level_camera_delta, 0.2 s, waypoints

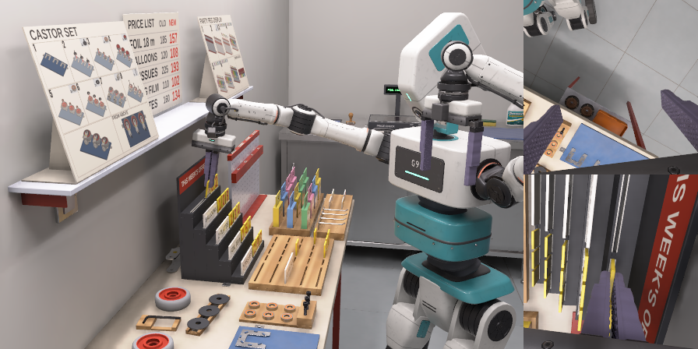R -173 546 1819, -14 99 8, -97 -16 21, 4. L 415 363 1282, 0 100 0, 45 0 -89, 128. Base. Camera 807, 0 27 96, 100 1 0

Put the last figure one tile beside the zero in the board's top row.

R500504502495499499496 L500500500 B499500500
